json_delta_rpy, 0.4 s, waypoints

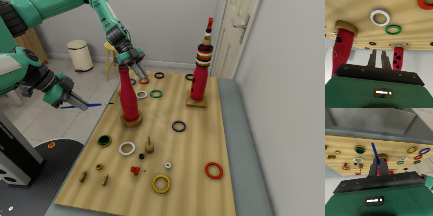R 457 -35 125, 51 17 -84, -28 96 2, 8. L 635 177 120, 60 -51 -61, 65 76 -1, 16. Base. Camera 763 -465 542, -5 73 -69, 100 8 1

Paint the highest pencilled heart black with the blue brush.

{"right": {"position": {"x": 13.1, "y": 13.0, "z": 6.0}, "rotation": {"roll": 0.4, "pitch": -5.1, "yaw": 3.6}, "grip": 0.00}, "left": {"position": {"x": -0.3, "y": 0.1, "z": 0.1}, "rotation": {"roll": 0.0, "pitch": 0.3, "yaw": 0.4}}, "base": {"forward": 0.2, "left": -0.5, "turn_left": 0.0}}
